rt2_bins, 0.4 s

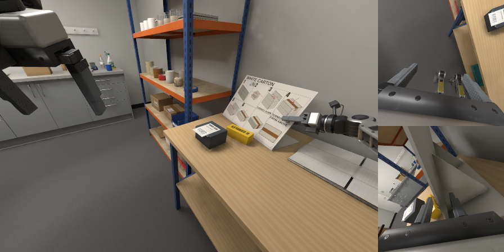R 677 -453 136, 81 49 -32, 29 -81 -50, 40. L 345 209 340, 25 1 -97, -1 -100 -1, 110. Base. Camera 130 -1 425, 86 -1 -50, -1 -100 0

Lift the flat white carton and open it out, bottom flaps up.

0 119 123 133 128 128 128 163 128 128 128 128 128 128 0 128 128 128
